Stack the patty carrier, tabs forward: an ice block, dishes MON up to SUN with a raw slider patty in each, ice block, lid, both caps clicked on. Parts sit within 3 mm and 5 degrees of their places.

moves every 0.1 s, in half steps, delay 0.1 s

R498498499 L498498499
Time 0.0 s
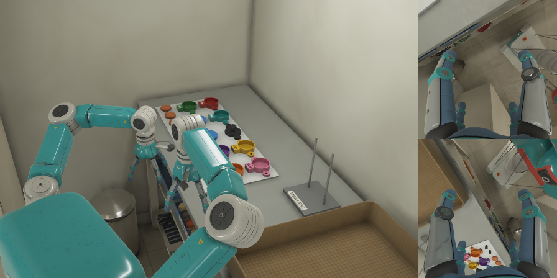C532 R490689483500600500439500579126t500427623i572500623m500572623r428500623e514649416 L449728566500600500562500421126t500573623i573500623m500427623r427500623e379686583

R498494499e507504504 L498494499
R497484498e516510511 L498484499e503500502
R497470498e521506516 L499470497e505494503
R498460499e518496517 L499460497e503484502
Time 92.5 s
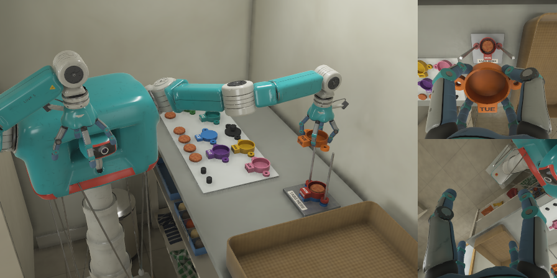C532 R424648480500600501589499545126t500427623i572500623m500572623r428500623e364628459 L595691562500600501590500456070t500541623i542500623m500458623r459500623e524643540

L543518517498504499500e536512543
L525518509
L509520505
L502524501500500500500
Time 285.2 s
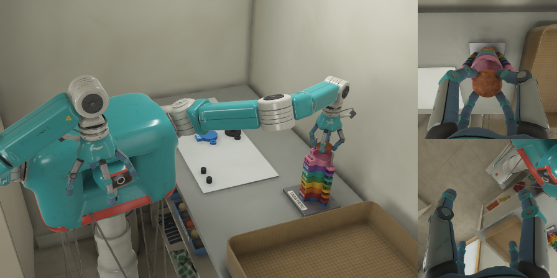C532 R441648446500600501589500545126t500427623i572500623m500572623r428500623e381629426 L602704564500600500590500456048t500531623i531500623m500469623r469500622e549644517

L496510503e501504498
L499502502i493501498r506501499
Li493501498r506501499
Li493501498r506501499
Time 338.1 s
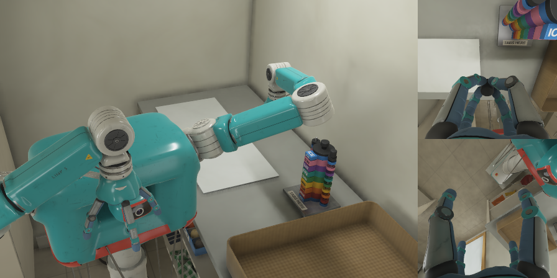C532 R458648413500600500589500545126t500427623i572500623m500572623r428500623e398629393 L565694581500600501591500458014t500511621i511500622m500484623r484500623e571633509

L596470471t499477484i467497473m498539465r539498465
L590482474t499477483i467497473m497539464r539498464
L577490477500500500500t499477483i467497473m497539464r539498464
L550494484t499477483i467497473m497539464r539497465
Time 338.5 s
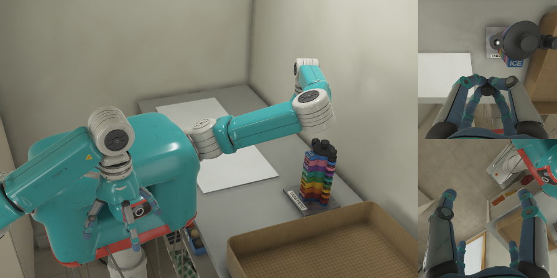C532 R458648413500600500589500545126t500427623i572500623m500572623r428500623e398629393 L584690575500600500590500457014t500511622i511500622m500484623r484500622e571635504

L526496494t499477483i467497473m497539464r538497465
L510498499t499477484i468497473m497539464r539497465
L502498501t499477484i468497474m497539464r539497465
L502498501t499477484i468497474m497539464r539497465
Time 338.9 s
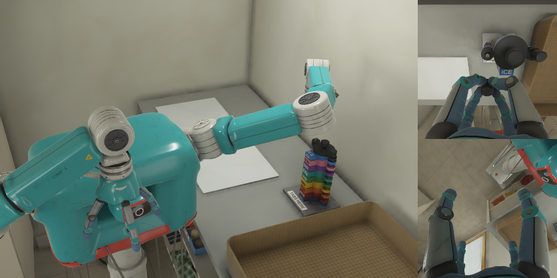C532 R458648413500600500589500545126t500427623i572500623m500572623r428500623e398629393 L588689574500600500590500457014t500511622i511500622m500484623r484500622e571635504

Lt499478484i468497474m497539464r539497465
L499498502t499478484i468497474m497539464r539497465
Lt499478484i468497474m497539464r539497465
Lt499478485i468497475m497539464r539497465
Lt499478485i468497475m497539464r539497465
L510502506t499478485i468496475m497539464r539497465
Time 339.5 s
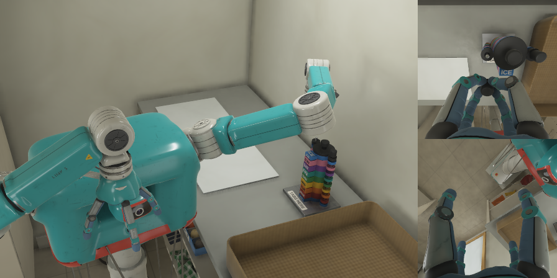C532 R458648413500600500589500545126t500427623i572500623m500572623r428500623e398629393 L588689574500600500590500457014t500511622i511500622m500484623r484500622e571635504

L530510512t499478485i468496475m497539464r539497465
L543518517t499478485i468496475m497539464r539497465
L545520518t499478485i468496475m497539464r539497465
L532520513t499478485i468496475m497539463r539497464
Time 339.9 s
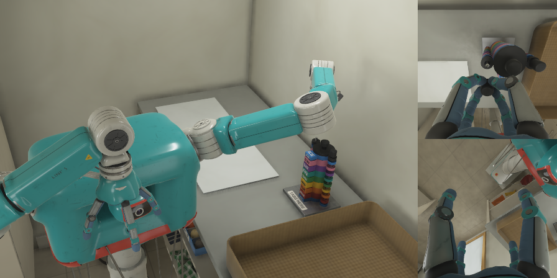C532 R458648413500600500589500545126t500427623i572500623m500572623r428500623e398629393 L594692576500600500590500457014t500511622i511500622m500484623r484500622e572637507

L515520506t499478485i469496475m497539463r539497464
L503520504t499478485i469496475m497539463r539497464
L499520502t499478485i469496475m497539463r539497464
L499518502t499478485i469496475m497539463r539497464
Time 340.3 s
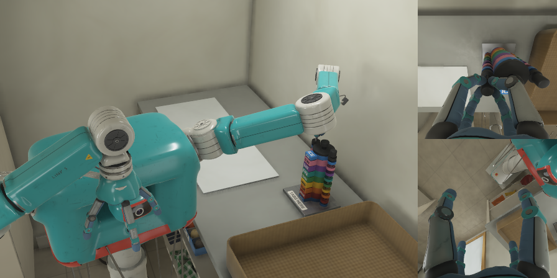C532 R458648413500600500589500545126t500427623i572500623m500572623r428500623e398629393 L598697578500600500590500457014t500511622i511500622m500484623r484500622e574640510

L500518500t499478485i469496476m497539463r539497464
L499518502t499478485i469496476m497539463r539497464
L499518502t499479485i469496476m496539463r539497464
L499518502t499479485i469496476m496539463r539497464e500498504
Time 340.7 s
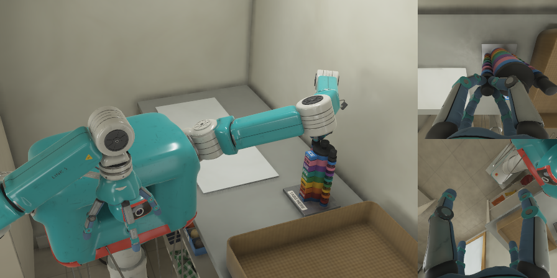C532 R458648413500600501589500545126t500427623i572500623m500572623r428500623e398629393 L599701578500600500590500457014t500511622i511500622m500484622r484500622e574641509

L499524502t499479485i469496476m496539464r539497464
L498524503t500474480i465500468m500538469r537500469
hold
hold
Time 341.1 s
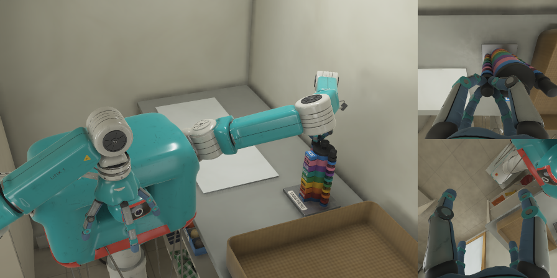C532 R458648413500600501589499545126t500427623i572500623m500572623r428500623e398629393 L599701578501600501590500456013t500511621i511500621m500484622r484500622e574640510

hold
L498516503
L498510503
L498504503
L496498503
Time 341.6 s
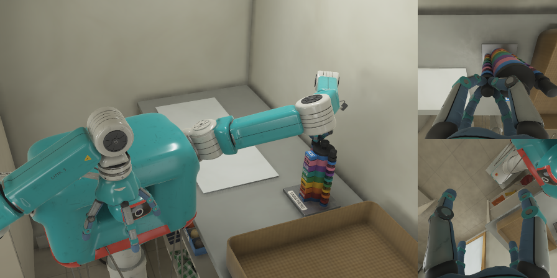C532 R458648413500600501589499545126t500427623i572500623m500572623r428500623e398629393 L599701578500600501590500457013t500510621i510500621m500484622r484500622e574640510

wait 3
Lt500480486i471500477m500533477r532500477
L496498503t500485491i478500485m500526485r525500485
L496496503t500490495i485500491m500518491r518500491
L498494503t500493497i489500494m500514494r514500494
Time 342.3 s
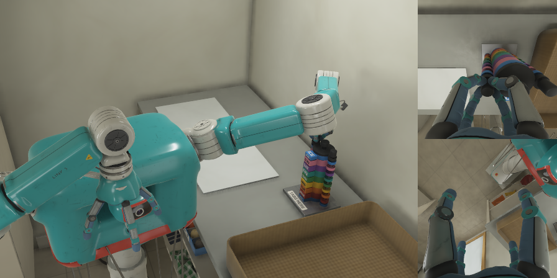C532 R458648413500600500589500545126t500427623i572500623m500572623r428500623e398629393 L599701578500600500590500457014t500511621i511500622m500484622r484500622e574640510

L499492502t500494498i491500496m500511496r511500496
L499492502t500495498i493500497m500509497r509500497
Lt500496498i494500497m500507497r507500497
Lt500497498i495500497m500506497r506500497
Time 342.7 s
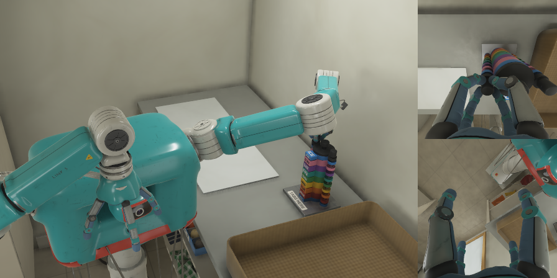C532 R458648413500600500589500545126t500427623i572500623m500572623r428500623e398629393 L599701578500600500590500457017t500513623i513500623m500483624r483500623e574640510

Lt500498499i496500498m500505498r505500498
Li497500498r504500498
L499494502t500498499i497500499m500504499
Li498500499r504500499
L499490502t500499499m500503499r503500499
L499470502t500499500i499500500m500501500r501500500
L496446503t500501500i501500500m500500499r500500499
L482424508t500502500i503500500m500498499r498500499
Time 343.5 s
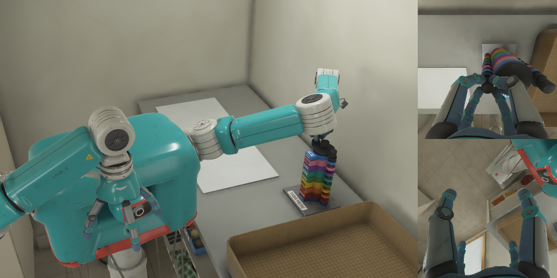C532 R458648414500600500589500545126t500427623i572500623m500572623r428500623e398629393 L599698578500600500590500457018t500514623i513500623m500482624r481500624e574639510

L466418515t500510500i509500500m500492500r492500500
L438440529t500514500i514500500m500488500r488500500
L416468540t500512500m500491500r492500500
L404482545i508500500e495482529
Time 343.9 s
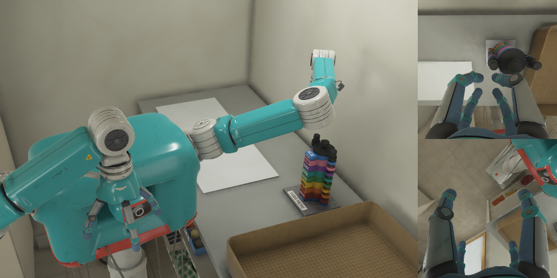C532 R458648413500600500589500545126t500427623i572500623m500572623r428500623e398629393 L591683581500600501590500457033t500522623i520500623m500476623r476500623e572635511

L404488545e495482534
L413490541
L428490535
L451494523
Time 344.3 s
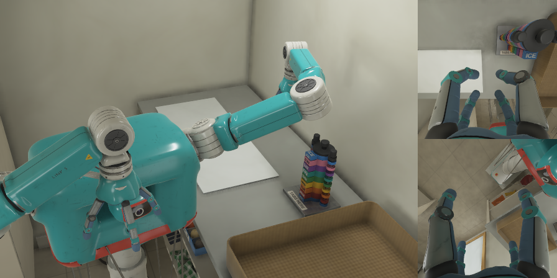C532 R458648414500600500589500545126t500427623i572500623m500572623r428500623e398629393 L571680590500600500590500457044t500529623i528500623m500471623r472500623e571631518

L472496514
hold
L496498503
hold
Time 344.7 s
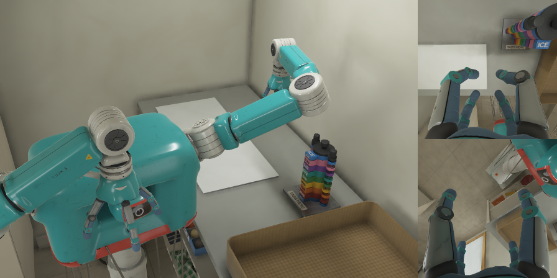C532 R458648413500600500589500545126t500427623i572500623m500572623r428500623e398629393 L564680594500600500590500457044t500529623i528500623m500471623r471500623e571631522

hold
hold
hold
hold
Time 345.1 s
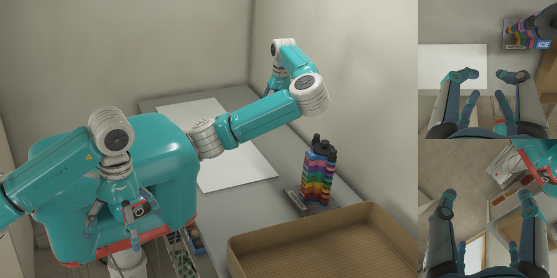C532 R458648414500600500589500545126t500427623i572500623m500572623r428500623e398629393 L564680594500600500590500457044t500529623i528500623m500471623r471500623e571631522

hold
hold
hold
hold
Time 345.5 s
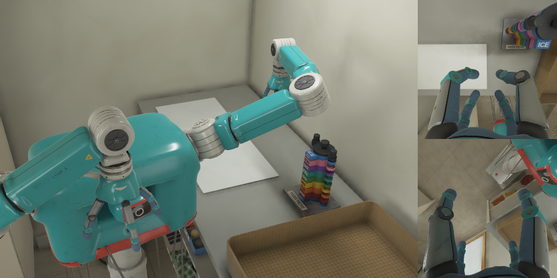C532 R458648413500600500589500545126t500427623i572500623m500572623r428500623e398629393 L564680594500600500590500457044t500529623i528500623m500471623r471500623e571631522

done
